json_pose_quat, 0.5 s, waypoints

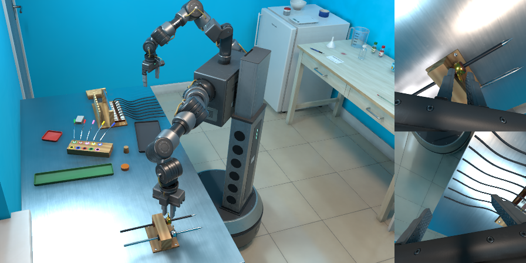R 453 62 940, 0 0 -100, 0 100 0, 110. L -128 835 881, 0 0 -100, -100 -4 0, 22. Base. Camera -691 1789 2009, 36 -74 -56, -88 -47 5
{"right": {"position": [0.453, 0.062, 0.940], "rotation": [0.000, 0.000, -1.000, 0.000], "gripper": 0.110}, "left": {"position": [-0.128, 0.835, 0.881], "rotation": [0.001, 0.720, -0.694, -0.001], "gripper": 0.022}, "base": [0.000, 0.000, 0.000]}

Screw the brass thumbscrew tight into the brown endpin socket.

{"left": {"position": [-0.127, 0.836, 0.880], "rotation": [0.001, 0.576, -0.817, -0.002], "gripper": 0.000}}
